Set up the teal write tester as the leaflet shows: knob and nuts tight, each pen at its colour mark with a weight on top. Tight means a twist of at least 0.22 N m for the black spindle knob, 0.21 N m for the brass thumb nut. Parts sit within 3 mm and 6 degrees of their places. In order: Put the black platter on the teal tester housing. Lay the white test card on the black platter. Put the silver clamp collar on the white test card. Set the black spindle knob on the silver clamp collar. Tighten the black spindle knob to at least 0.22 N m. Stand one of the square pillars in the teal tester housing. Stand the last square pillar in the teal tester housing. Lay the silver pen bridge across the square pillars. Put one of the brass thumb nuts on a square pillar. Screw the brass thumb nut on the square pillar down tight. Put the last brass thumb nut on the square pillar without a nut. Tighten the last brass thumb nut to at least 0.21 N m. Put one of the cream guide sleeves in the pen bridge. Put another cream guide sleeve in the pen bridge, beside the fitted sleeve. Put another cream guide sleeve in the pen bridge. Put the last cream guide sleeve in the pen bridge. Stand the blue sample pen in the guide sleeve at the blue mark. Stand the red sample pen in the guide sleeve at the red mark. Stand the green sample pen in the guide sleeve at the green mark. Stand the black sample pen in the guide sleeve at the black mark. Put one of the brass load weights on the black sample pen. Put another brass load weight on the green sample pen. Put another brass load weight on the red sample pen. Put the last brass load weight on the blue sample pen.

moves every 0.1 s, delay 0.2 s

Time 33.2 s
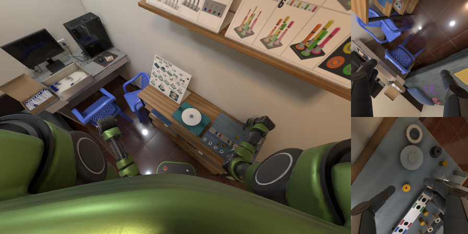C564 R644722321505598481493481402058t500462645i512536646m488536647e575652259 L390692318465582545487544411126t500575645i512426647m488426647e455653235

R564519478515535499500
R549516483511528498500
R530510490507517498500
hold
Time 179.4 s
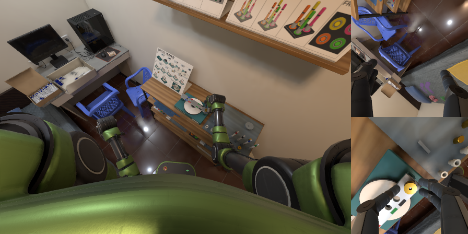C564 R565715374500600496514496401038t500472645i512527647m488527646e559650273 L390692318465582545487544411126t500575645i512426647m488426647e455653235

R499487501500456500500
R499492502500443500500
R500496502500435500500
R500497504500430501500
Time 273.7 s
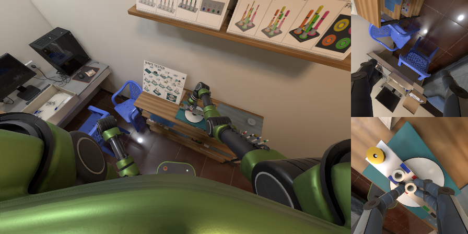C564 R533718378505600502589495545018t500482645i512518646m488517646e551633302 L391692318465582545487544411126t500575645i512426647m488426647e455653235

Rt500491500i500508500m500508500
Rt500491500i500506500
Rt500491501m500505501
Rt500494501
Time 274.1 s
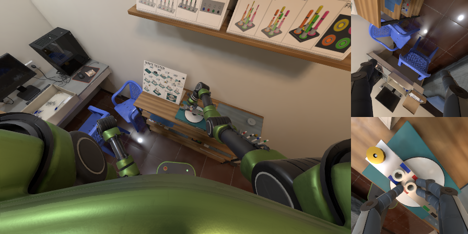C564 R533718378505600502589495544033t500475645i512525646m488524646e551633302 L391692318465582545487544411126t500575645i512426647m488426647e455653235

Rt500495501
hold
R501495499t500498501
R501484499500501500500
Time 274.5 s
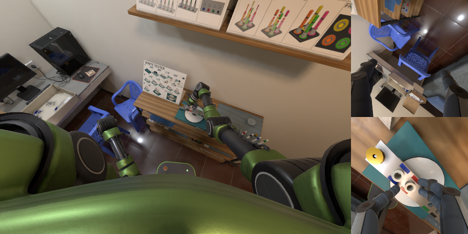C564 R533718378505600502589495545038t500470645i512525646m488525647e551633302 L391692318465582545487544411126t500575645i512426647m488426647e455653235

R506475495500505500500t500499500m500499500
R515473486500514500500t500506498i500497500m500495499
R528479472499525500500t500504500i500499501m500499500
R541488460499536501500t500505499i500497500m500497499
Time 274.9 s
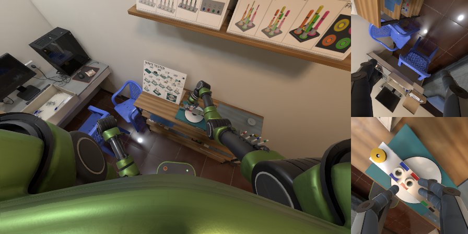C564 R535711376505600502592495539038t500470646i512525646m488524647e553637297 L391692318465582545487544411126t500575645i512426647m488426647e455653234

R550496451499543501500t500511497i500492498m500492498
R556503447500547501500t500501500i500501500m500501500
R558508446500548500500i500502501
R559513448501548500500i500504501
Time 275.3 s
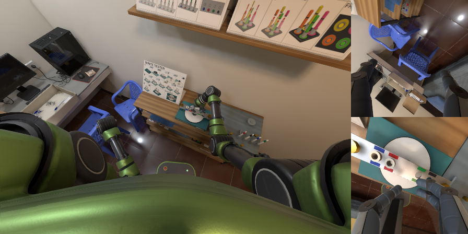C564 R549709362504600499600496496023t500479644i512520645m488519645e558649276 L391692318465582545487544411126t500575645i512426647m488426647e455653235

R560517450501548500500
R560520452501547500500
R561521453501547500500
R562523454501546500500
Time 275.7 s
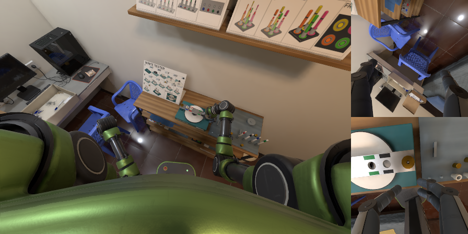C564 R569714346502600498583497444032t500475645i512524647m488524646e559654254 L391692318465582545487544411126t500575645i512426647m488426647e455653235

R562523455501546500500
R561524456501546500500
R555522460501543499500
R545518466501535499500
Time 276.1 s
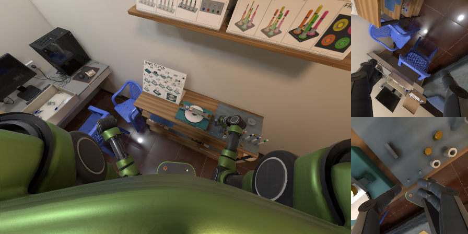C564 R592723330499600498536499407032t500475645i512524646m488524646e555655242 L391692319465582545487544411126t500575645i512426647m488426647e455653235

R532513476501525499500
R518507486
hold
hold
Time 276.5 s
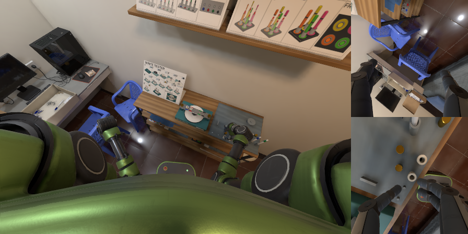C564 R602727323499600500510500400032t500475645i512524646m488524646e552655238 L391692319465582545487544411126t500575645i512426647m488426647e455653235

hold
hold
hold
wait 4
R500509500
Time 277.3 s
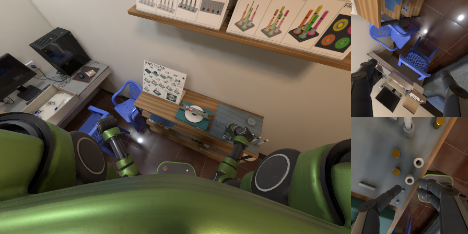C564 R603727322500600500509500400032t500475645i512524646m488524646e552655238 L391692318465582545487544411126t500575645i512426647m488426647e455653235

R501519500500501500500t500504500i500497500m500497500
R501526500t500505499i500496499m500497499
R500526500t500503500i500497500m500498500
R500518500t500504500i500496500m500496500
R500510500501501499500t500503501i500496501m500497501
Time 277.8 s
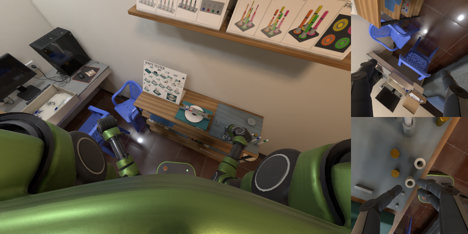C564 R603733322500600499508499400026t500478645i512521646m488522646e553655240 L391692319465582545487544411126t500575645i512426647m488426647e455653235

R500503499t500504500i500496500m500496500
Rt500504500i500496500m500496500
Rt500505498i500496499m500496499
Rt500511496i500491497m500492497
